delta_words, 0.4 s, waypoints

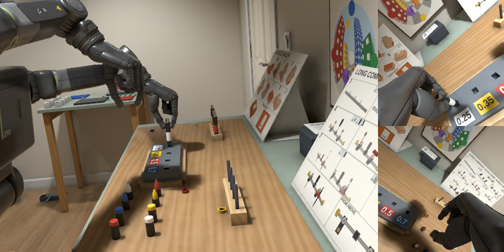R -150 139 846, 0 100 0, 100 0 0, 13, tips 15 27 125, 15 66 125, 6 44 74, -10 40 66, -21 39 60. L -90 260 1093, 2 100 0, -100 2 7, 2, tips 15 -35 124, 16 -59 125, 6 -45 63, -10 -43 56, -22 -41 51. Base. Camera 371, -2 24 97, 100 10 0

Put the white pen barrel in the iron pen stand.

R right 0 tipaway 1 close 1t500501499i500500500m500500500r499500500l501500500 L down 11 close 2t501488496i502511496m500500500r500500500l501500500 B500500500
